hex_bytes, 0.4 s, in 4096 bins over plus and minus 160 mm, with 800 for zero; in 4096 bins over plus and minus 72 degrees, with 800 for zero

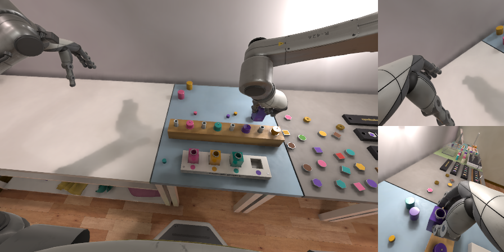R 280 400 411, 1 94 33, 100 0 -4, 31, tips 14 25 134, 26 72 136, 7 72 135, -11 47 60. L -397 304 507, 0 100 0, -7 0 -100, 104, tips 9 10 133, 25 -112 135, 6 -113 135, -11 -113 131. Base. Camera 539, 0 77 64, 100 0 0

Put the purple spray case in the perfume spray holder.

40476C5F77F8804816D92800800800800800800800800800800800800800800800800800800000800800800800800800800800800800800800800800800
